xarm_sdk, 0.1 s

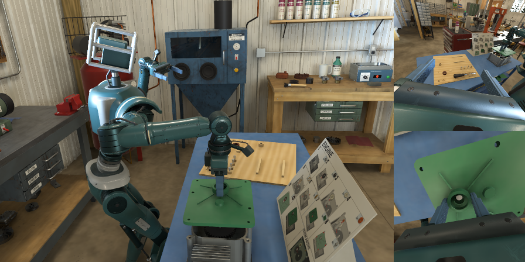R 159 -627 184, -1 -2 -100, -59 -81 2, 52. L 366 145 391, 41 -88 -24, -91 -39 -12, 110. Base. Camera -262 -1282 682, 44 82 -37, 88 -48 -4
right.set_servo_cartesian([159.4, -626.9, 184.3, 179.1, -0.3, -35.9])
right.set_gripper_position(401)
left.set_servo_cartesian([365.9, 145.1, 390.5, -154.5, -74.4, -91.7])
left.set_gripper_position(850)
base.move(0.0, 0.0, 0.0)

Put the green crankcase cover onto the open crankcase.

right.set_servo_cartesian([159.4, -625.7, 175.3, 178.2, -0.3, -35.9])
right.set_gripper_position(324)
left.set_servo_cartesian([365.6, 146.2, 390.5, -154.4, -74.5, -91.7])
base.move(0.0, 0.1, 0.0)
